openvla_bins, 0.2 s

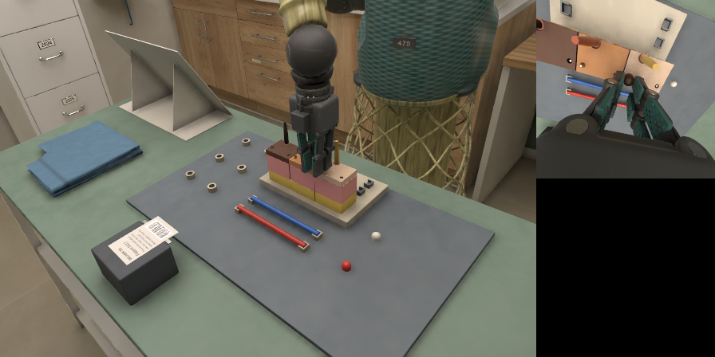R 99 -33 849, 11 81 58, 71 34 -61, 16. Base. Camera 618, -10 -81 -58

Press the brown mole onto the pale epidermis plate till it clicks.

129 132 131 128 128 128 21 128 128 128
